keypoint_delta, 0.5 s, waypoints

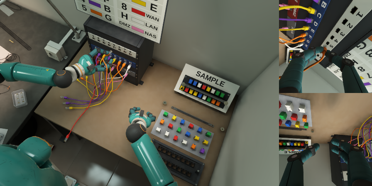R 48 976 368, 15 77 62, -97 0 23, 31, tips 0 -25 146, 12 23 146, -12 23 146. L -120 870 609, 67 25 70, -26 -80 54, 11, tips 0 5 145, 12 -12 143, -12 -33 146. Base. Camera 1171, 3 90 43, 100 -3 0

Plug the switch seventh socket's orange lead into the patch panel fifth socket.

R500500500495500501503500499t500500500i500500500m500500500 L507501513504509494499491506t500481490i500525487m500500500 B500500500
